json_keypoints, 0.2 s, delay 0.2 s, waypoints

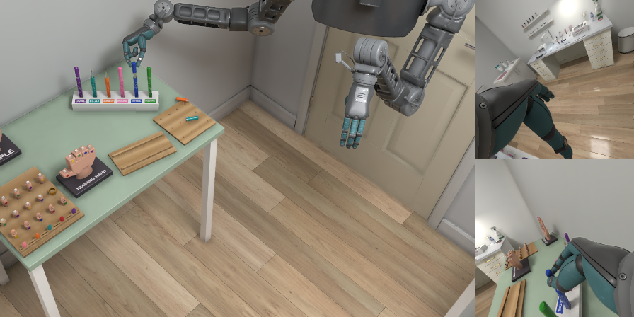R 145 -737 944, 78 21 -59, 26 -97 0, 1, tips 16 35 124, 17 58 126, 6 44 66, -10 42 58. L 460 -3 1137, 0 0 -100, -100 0 0, 96, tips 15 12 123, 21 -106 124, 4 -106 125, -13 -107 122. Base. Camera 1638 -170 2301, -65 -7 -76, -19 98 7
{"right": {"points": [51.4, -761.8, 1014.1, 142.6, -726.5, 943.8, 148.0, -746.7, 943.8], "thumb": [15.7, 34.9, 124.0], "index": [16.5, 57.8, 125.6], "middle": [6.4, 43.7, 66.0], "ring": [-10.0, 42.2, 58.1]}, "left": {"points": [459.6, -2.8, 1256.8, 401.5, -2.7, 1136.9, 517.5, -2.8, 1136.8], "thumb": [15.0, 12.0, 123.1], "index": [21.1, -105.7, 124.2], "middle": [4.0, -106.2, 125.3], "ring": [-12.6, -106.9, 121.5]}, "base": [0.0, 0.0, 0.000]}

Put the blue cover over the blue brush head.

{"right": {"points": [52.8, -762.9, 995.5, 143.1, -726.4, 924.7, 148.6, -745.7, 924.6], "thumb": [16.4, 39.7, 122.7], "index": [17.1, 53.1, 124.3], "middle": [6.3, 44.7, 65.1], "ring": [-10.0, 42.1, 58.2]}, "left": {"points": [459.5, -2.6, 1256.9, 401.4, -2.5, 1136.9, 517.4, -2.6, 1136.9]}, "base": [-0.2, -0.3, 0.000]}
